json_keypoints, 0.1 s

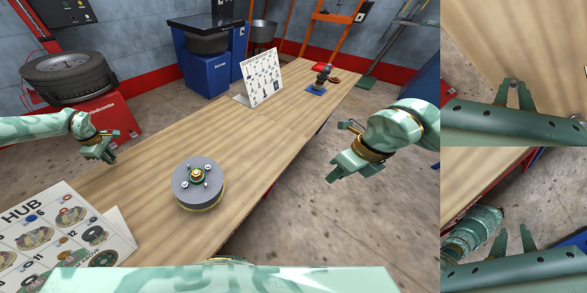R 343 -346 189, 0 0 -100, 36 -93 0, 27. L 496 468 65, 0 1 -100, -100 -2 0, 20. Base. Head 0 50. Camera 131 0 584, 64 0 -77, 0 -100 0
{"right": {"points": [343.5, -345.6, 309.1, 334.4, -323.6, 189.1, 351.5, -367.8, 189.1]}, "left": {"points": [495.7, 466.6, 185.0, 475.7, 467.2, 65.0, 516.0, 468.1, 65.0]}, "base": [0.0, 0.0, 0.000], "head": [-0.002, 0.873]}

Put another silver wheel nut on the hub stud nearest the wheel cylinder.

{"right": {"points": [344.0, -345.9, 309.0, 334.9, -323.9, 189.1, 352.0, -368.1, 189.0]}, "left": {"points": [487.4, 416.6, 201.5, 477.6, 414.5, 81.5, 496.9, 420.9, 81.5]}, "base": [-0.1, 0.3, 0.000]}
